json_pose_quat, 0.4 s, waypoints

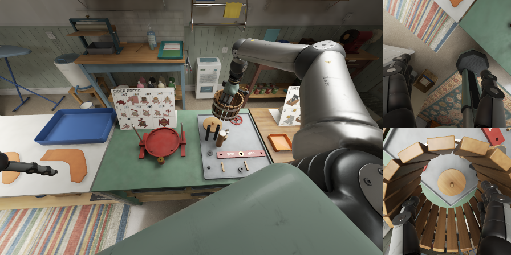R 604 -475 1059, 0 -1 -100, -50 87 -1, 121, tips 0 -65 148, 23 70 148, 0 74 146, -23 70 148. L 407 382 1219, -6 19 -98, 24 -95 -20, 126, tips 0 76 145, 23 -74 147, 0 -74 147, -23 -74 147. Base. Head -24 52. Camera 140 -18 1592, 55 -26 -79, -41 -91 1
{"right": {"position": [0.604, -0.475, 1.059], "rotation": [0.000, 0.257, -0.966, 0.003], "gripper": 0.121, "thumb": [0.000, -0.065, 0.148], "index": [0.023, 0.070, 0.148], "middle": [0.000, 0.074, 0.146], "ring": [-0.023, 0.070, 0.148]}, "left": {"position": [0.407, 0.382, 1.219], "rotation": [0.101, -0.987, -0.122, 0.018], "gripper": 0.126, "thumb": [0.000, 0.076, 0.145], "index": [0.023, -0.074, 0.147], "middle": [0.000, -0.074, 0.147], "ring": [-0.023, -0.074, 0.147]}, "base": [0.000, 0.000, 0.000], "head": [-0.418, 0.907]}

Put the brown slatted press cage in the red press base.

{"right": {"position": [0.664, -0.377, 1.057], "rotation": [0.002, 0.162, -0.987, 0.002], "gripper": 0.126, "thumb": [0.000, -0.105, 0.124], "index": [0.023, 0.101, 0.130], "middle": [0.000, 0.073, 0.146], "ring": [-0.023, 0.103, 0.128]}, "left": {"position": [0.407, 0.383, 1.219]}}
